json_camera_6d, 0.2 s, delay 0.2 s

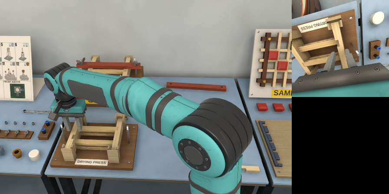R -267 114 1000, 3 78 63, -100 -2 6, 31. Camera 802, -2 -78 -63
{"arm": {"position": [-0.267, 0.114, 1.000], "rotation": [-0.059, 0.628, -0.776, -0.998, -0.017, 0.062], "gripper": 0.031}}

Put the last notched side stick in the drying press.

{"arm": {"position": [-0.156, 0.096, 0.953], "rotation": [0.181, 0.613, -0.769, -0.983, 0.133, -0.125], "gripper": 0.034}}
